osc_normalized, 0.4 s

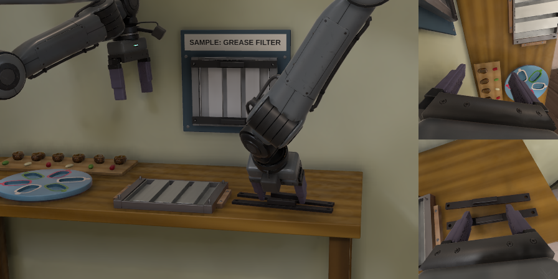R 253 -403 29, 66 -8 -75, -12 -99 0, 73. L 463 -22 200, -1 -11 -99, -95 31 -3, 94. Camera -1105 -565 460, 95 22 -23, 22 -98 -2

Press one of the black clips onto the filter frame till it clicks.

[0.002, -0.002, -0.014, 0.000, 0.000, 0.000, -0.39, 0.000, 0.000, 0.000, 0.000, 0.000, 0.000, -1.00]
